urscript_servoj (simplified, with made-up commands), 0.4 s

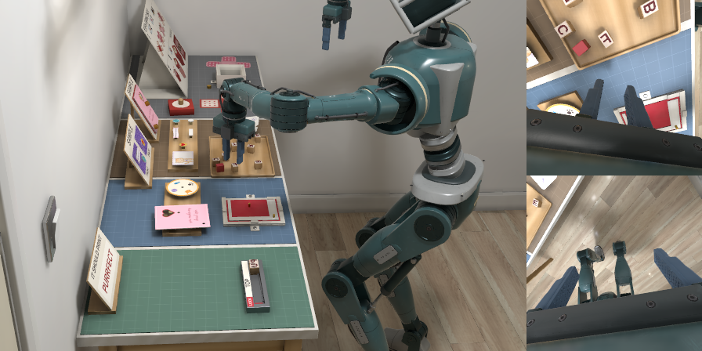R joints 122 42 -93 108 -61 100 -111, 382 -153 304, 0 0 -100, 0 -100 0, 110. L joints 106 62 -115 102 95 -78 -52, 452 334 85, 0 0 -100, -100 -2 0, 32. Torso joints 348. Base. Camera -454 1845 1069, 41 -76 -51, -87 -49 4
right: servoj([2.1324, 0.7270, -1.6207, 1.8892, -1.0680, 1.7426, -1.9459])
right: rq_move(0)
left: servoj([1.8460, 1.0859, -2.0145, 1.7722, 1.6574, -1.3578, -0.9026])
left: rq_move(181)
set_torso([0.348])
set_base([0.000, 0.000, 0.0000])

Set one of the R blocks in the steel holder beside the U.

right: servoj([2.1313, 0.7274, -1.6212, 1.8904, -1.0685, 1.7414, -1.9455])
left: servoj([1.7798, 0.7720, -1.9718, 1.5446, 1.7259, -1.3212, -0.9720])
set_base([0.000, 0.000, -0.0002])
